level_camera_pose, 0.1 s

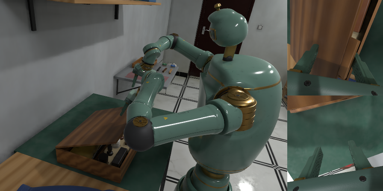R 16 439 1021, -23 97 7, -93 -24 30, 51. L -16 478 765, -39 91 13, 87 41 -28, 64. Base. Camera 688, 4 43 90, 100 -10 0
R504610505477597507407476530051 L496619441461591513587541472064 B500500500

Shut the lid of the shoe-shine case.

R504610505477597507408476530051 L499630440458589515585545473067
